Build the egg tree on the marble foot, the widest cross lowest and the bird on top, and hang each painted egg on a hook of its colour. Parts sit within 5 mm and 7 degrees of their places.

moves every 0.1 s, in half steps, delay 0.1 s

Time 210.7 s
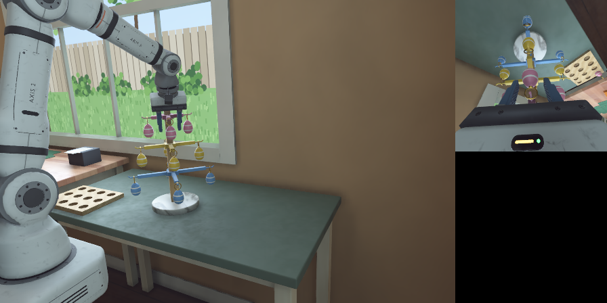C514 R450542518490593536404500473052e406456426

R493434483
R476440498500502500500
R447448516500506500500
R419454532500508500500
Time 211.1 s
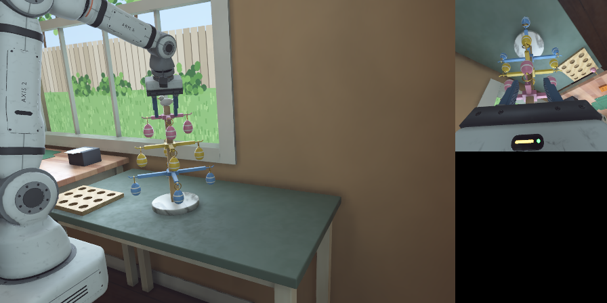C514 R447529515491593536403501474052e402455420

R398468543500508500500
R386486547501510502500
R379504545501510502500
R377518539500512500500
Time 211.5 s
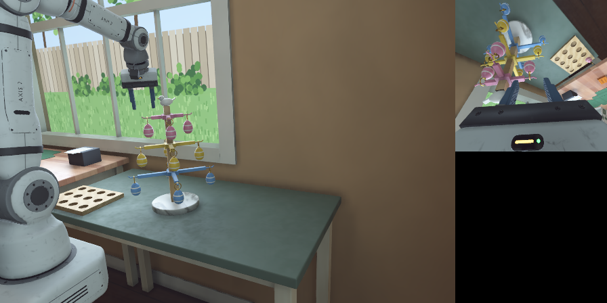C514 R426524524493593537402501481052e396454417

R378534533500512500500
R379548528500512503500
R381556524500512503500
R382562522501512502500
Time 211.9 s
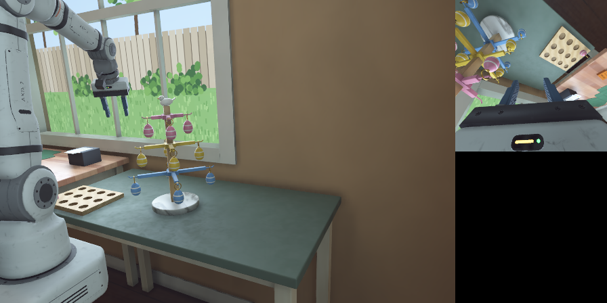C514 R400531530497593537401501490052e393454418

R385566526500510500500
R387568526498510501500
R389572528498510501500
R391574528501510502500
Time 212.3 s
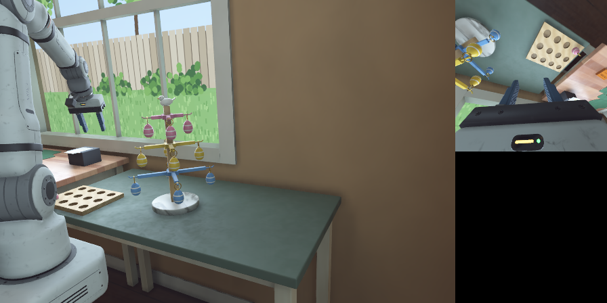C514 R376545535500593537400501498052e389455427

R391576528501510502500
R396580527501510502500
R399584528500508500500
R401588528500508500500
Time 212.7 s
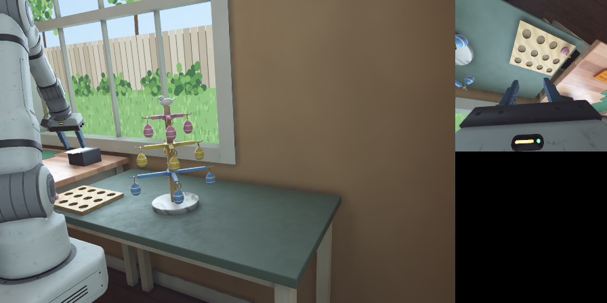C514 R354560541503593537400501505052e380460440

R403590527501508502500
R405592523501508502500
R409592522501508502500
R414588521500508500500
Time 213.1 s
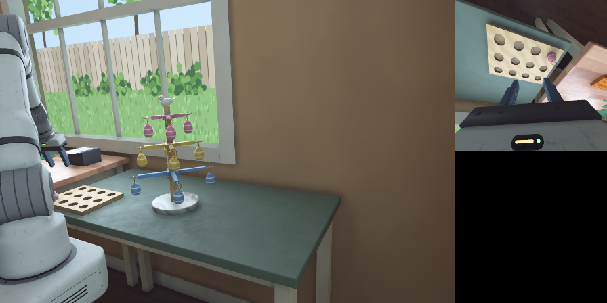C514 R334579546505593537401501512052e367470455

R429576518500506500500
R442562513501504502500
R462542509
R478526507501502502500
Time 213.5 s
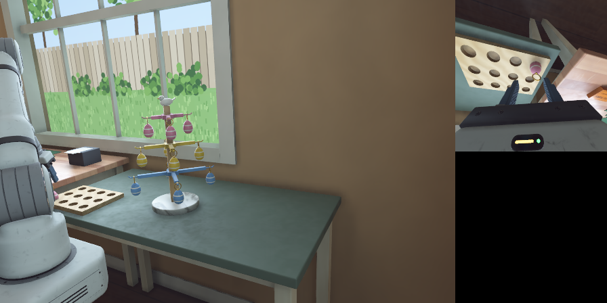C514 R319594549506593537401500516052e355481465

R490510503
hold
hold
hold
hold
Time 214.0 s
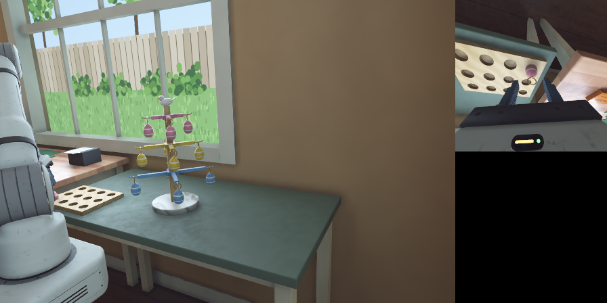C514 R317596550506592538401500517052e352484467

R501508504
R502520509
R501538514497500500500
R501552519
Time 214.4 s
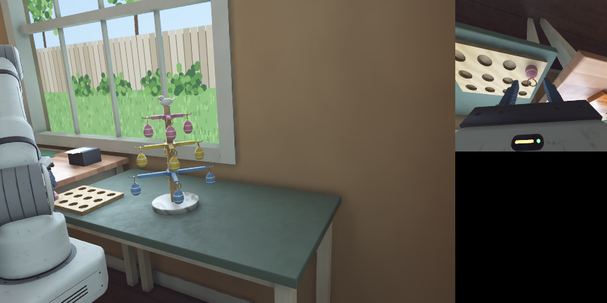C514 R317599551506593537401500517052e352485468

R503558520
R504554519
R502536516
R503522510
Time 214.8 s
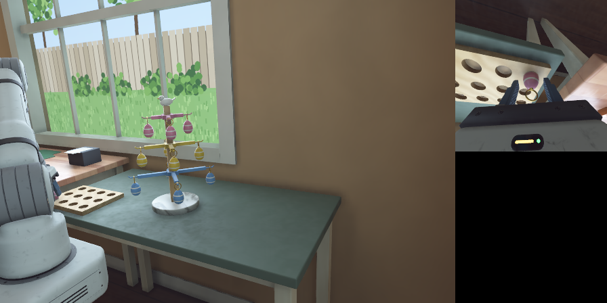C514 R318610555507593536401500517052e349493474

R501510504
hold
hold
R500500500500500500479
hold
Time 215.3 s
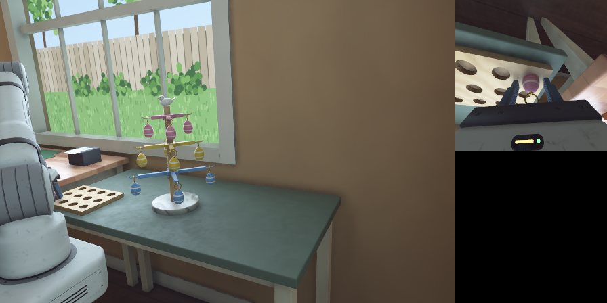C514 R318612556506593537401500517052e349495476

hold
hold
hold
hold
